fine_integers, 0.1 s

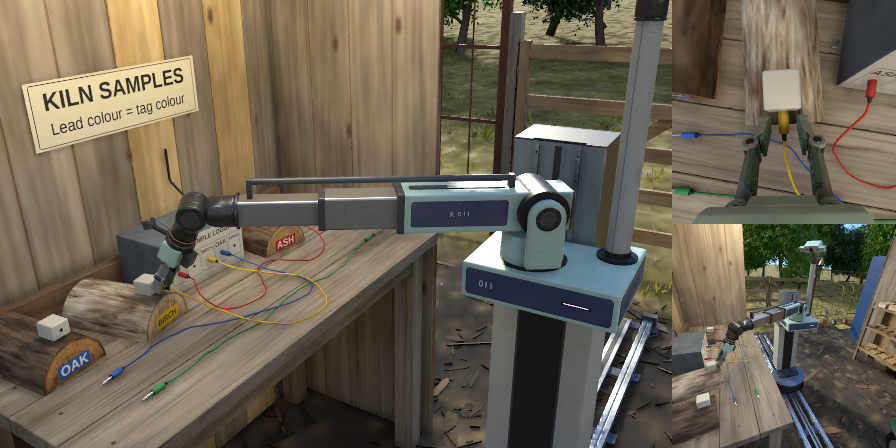R 524 -744 983, 10 -49 -86, -98 -20 0, 34. Base. Camera 1427 409 1680, -76 -53 -37, -56 83 -4
52379,-74401,98343,21275,-17440,5772,3381,0,0,0

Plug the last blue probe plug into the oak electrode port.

52356,-73283,99743,21789,-16927,5910,3379,-2,-3,0
